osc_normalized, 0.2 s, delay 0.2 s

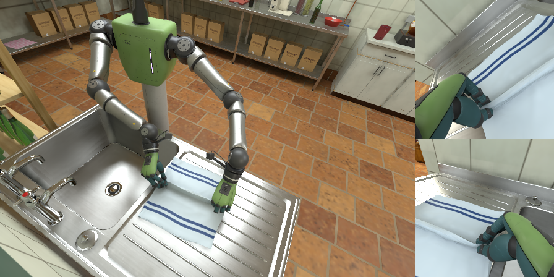R 606 317 306, 13 53 -84, 99 -8 10, 0, tips 14 38 126, 24 50 125, 7 53 126, -10 40 59, -21 40 54. L 637 549 303, 1 -1 -100, -98 18 -2, 0, tips 15 -35 124, 21 -49 125, 5 -50 125, -12 -47 122, -28 -49 109. Camera 980 527 1041, -68 -10 -73, -24 97 10

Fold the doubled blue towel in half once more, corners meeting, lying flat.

[-0.014, 0.002, 0.099, 0.000, 0.000, 0.000, 1.00, 0.000, -0.007, 0.006, 0.006, 0.006, 0.000, 0.000, 0.006, 0.001, 0.000, 0.000, 0.000, 0.000, 0.000, 0.000, -0.016, 0.001, 0.095, 0.000, 0.000, 0.000, 1.00, 0.000, 0.000, 0.000, 0.000, 0.000, 0.000, 0.000, 0.000, 0.000, 0.000, 0.000, 0.000, 0.000, 0.000, 0.000]
